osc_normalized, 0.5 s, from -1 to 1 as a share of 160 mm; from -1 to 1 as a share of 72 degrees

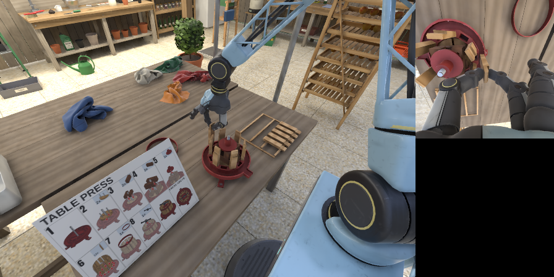R 615 -139 204, 12 -1 -99, 99 -5 12, 2, tips 0 -12 175, 30 98 175, 0 13 178, -30 94 176. Camera 219 372 744, 46 -55 -70, -76 -65 2

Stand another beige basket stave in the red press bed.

[-0.075, 0.002, -0.014, -0.002, -0.006, 0.000, 1.00, 0.000, 0.000, 0.000, 0.000, 0.000, 0.000, 0.000, 0.000, 0.000, 0.000, 0.000, 0.000]
